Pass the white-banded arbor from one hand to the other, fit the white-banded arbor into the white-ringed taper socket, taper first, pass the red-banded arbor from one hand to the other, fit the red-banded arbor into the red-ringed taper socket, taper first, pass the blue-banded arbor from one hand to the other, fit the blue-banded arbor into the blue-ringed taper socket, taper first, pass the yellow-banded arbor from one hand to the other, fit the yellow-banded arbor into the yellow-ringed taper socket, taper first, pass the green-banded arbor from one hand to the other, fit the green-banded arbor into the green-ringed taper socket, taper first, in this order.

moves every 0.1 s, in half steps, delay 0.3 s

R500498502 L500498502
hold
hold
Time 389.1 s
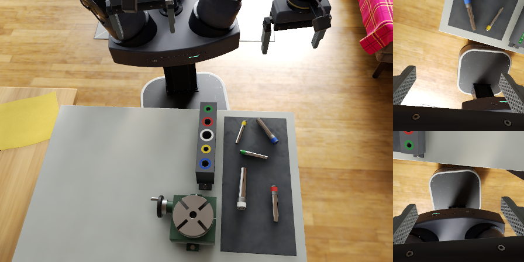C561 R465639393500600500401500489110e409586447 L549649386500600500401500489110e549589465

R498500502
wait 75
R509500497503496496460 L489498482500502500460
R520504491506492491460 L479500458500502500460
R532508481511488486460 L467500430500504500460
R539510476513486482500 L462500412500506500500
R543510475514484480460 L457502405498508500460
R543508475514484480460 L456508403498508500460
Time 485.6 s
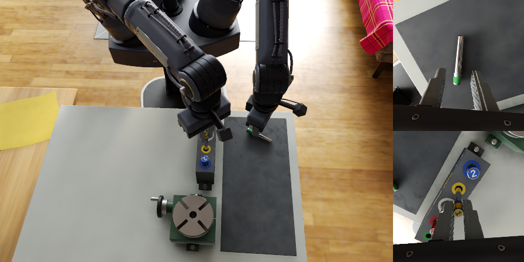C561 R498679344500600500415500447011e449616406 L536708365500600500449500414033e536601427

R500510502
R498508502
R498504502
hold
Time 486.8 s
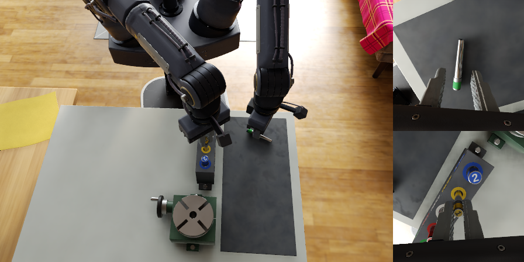C561 R498686344500600500415500447011e449617405 L537711364500600500450500413033e537603425

R500510502500500500510 L502512500
R500504502
hold
hold
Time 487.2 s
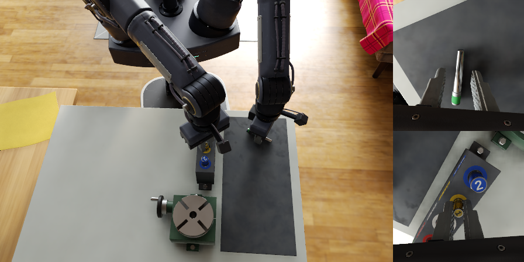C561 R498694344500600500416500447011e450618404 L539717363500600500450500413033e537606422

hold
hold
R498496502
R498486502
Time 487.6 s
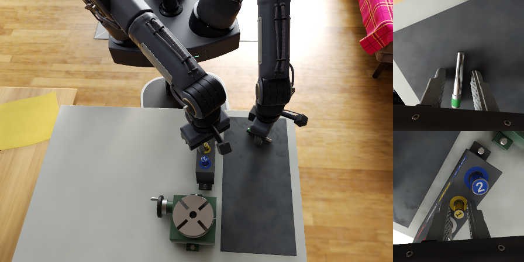C561 R498694344500600500416500447021e450619404 L539718363500600500450500413033e537606421

R497476504
R497470504
R498470502
R500480502
hold
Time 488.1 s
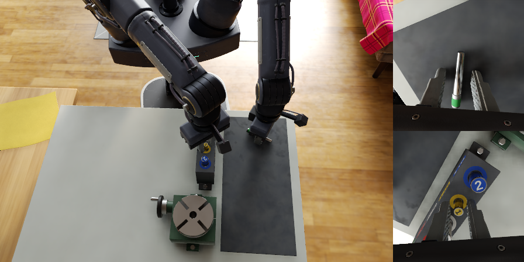C561 R498692344500600500415500447021e450618404 L539718363500600500450500413033e537606421

hold
R498500502500500500485
hold
hold
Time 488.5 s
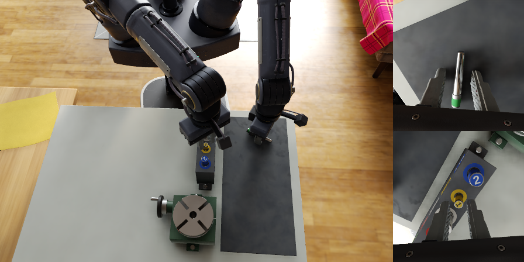C561 R498688344500600500416500447021e450617405 L539718363500600500450500413033e537606421

hold
hold
hold
R498500502
R498510502
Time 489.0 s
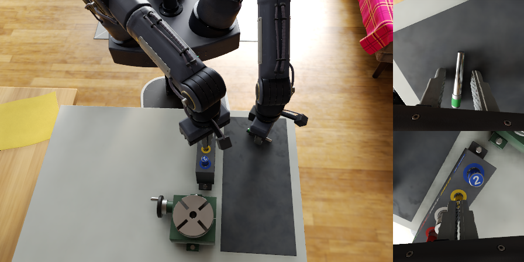C561 R498688344500600500416500447003e450617405 L539718363500600500450500413033e537606421

R498520502
R499526504
R497532504
R497536504
hold
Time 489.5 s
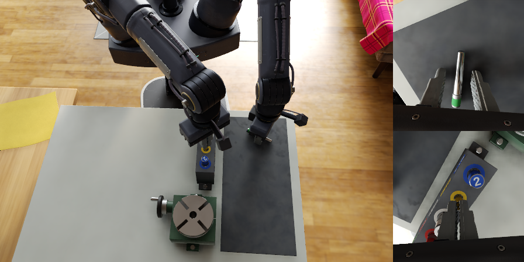C561 R498690344500600500416500447003e450617404 L539718363500600500450500413033e537606421

hold
hold
L500498500
hold
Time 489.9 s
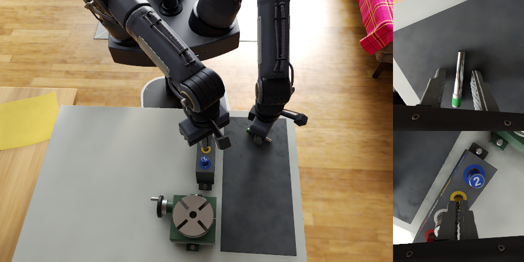C561 R498690344501600499416500446003e449617404 L539718363500600500450500413033e537606421

hold
hold
L500498500
hold
L500498498
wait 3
R500514502
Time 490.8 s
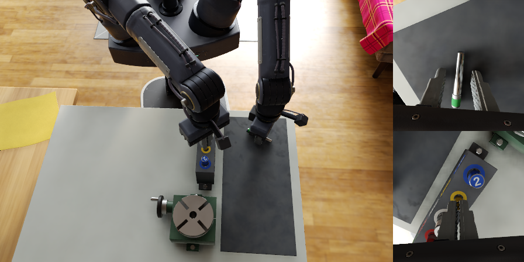C561 R498690344501600499416500446003e449617404 L539718363500600500450500413033e537607421

R500494502504500501518
R499490504502500500500 L500498502
hold
R497494504
hold
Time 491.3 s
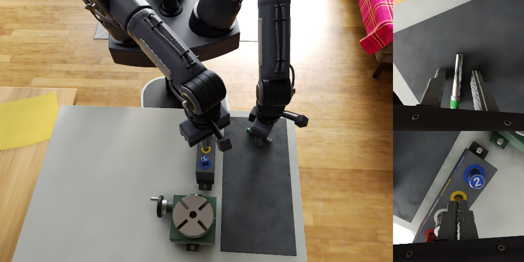C561 R498689344500600501416500446003e450618404 L539718362500600500450500413033e537607421

hold
R498502502
R500510502
R500518502
R497518504
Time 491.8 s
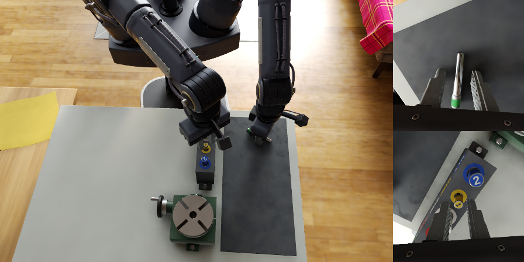C561 R498688344500600501416500446021e450617404 L539718363500600500450500413033e537606421

R498512502
R498504502
hold
hold
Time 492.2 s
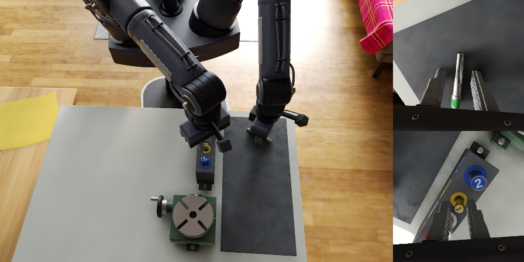C561 R498691344500600501416500446021e450618404 L539718363500600500450500413033e537606421

R498500502500500500488
hold
hold
R500498502
R500498502500500500496
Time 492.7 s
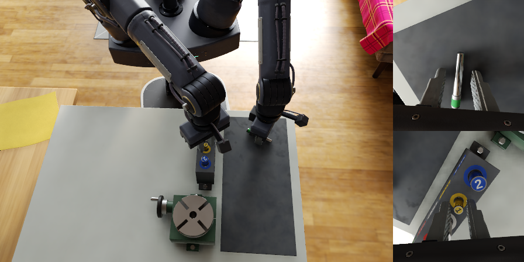C561 R498692344500600501416500446021e450618404 L539718363500600500450500413033e537606421

hold
R500498502498500500496
R500494502
R500492502
hold
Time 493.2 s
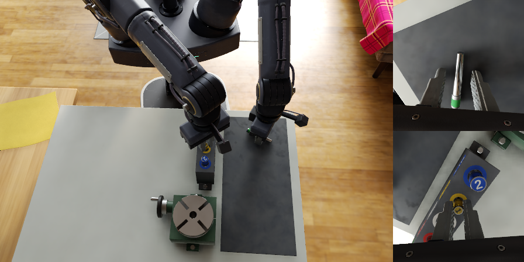C561 R498692344500600501416500446012e450618404 L539718363500600500450500413033e537606421

hold
hold
R498498502
hold
hold
hold
R500498502500500500510 L498498502500500500467
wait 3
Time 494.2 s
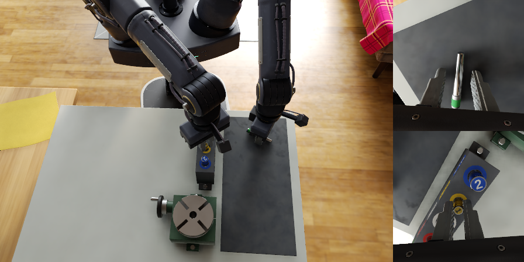C561 R498692344500600500416500446012e450618404 L539718363500600500450500413033e537606421

R497498504
hold
hold
R498500502
hold
